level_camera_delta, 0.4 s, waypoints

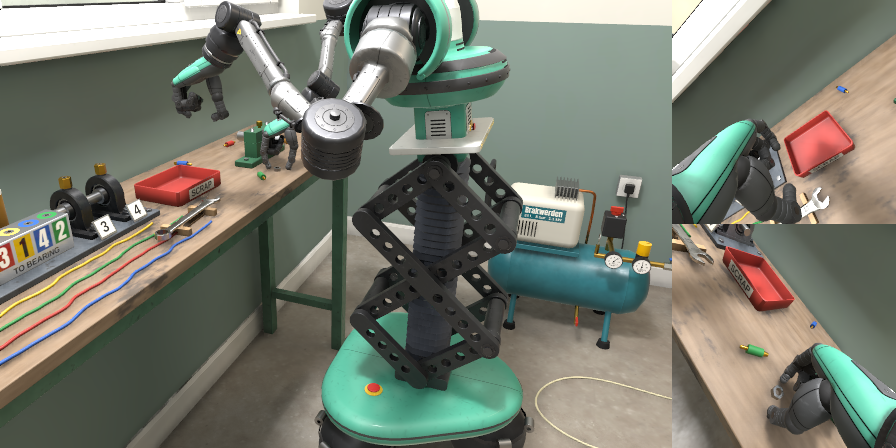R -142 410 1308, -6 100 0, -100 -6 -8, 21, tips 15 20 125, 15 69 126, 6 44 74, -10 40 66, -21 39 59. L -269 253 1089, -1 100 0, 94 1 -35, 31, tips 16 -15 107, 16 -78 108, 6 -44 75, -10 -40 66, -22 -39 60. Base. Camera 1227, 0 40 92, 100 -1 0

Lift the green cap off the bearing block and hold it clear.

R497397505500513500497t500504499i500500500m500500500r500500500l500500500 L500500500t500500500i499500500m500500501r500500500l501500500 B500500500
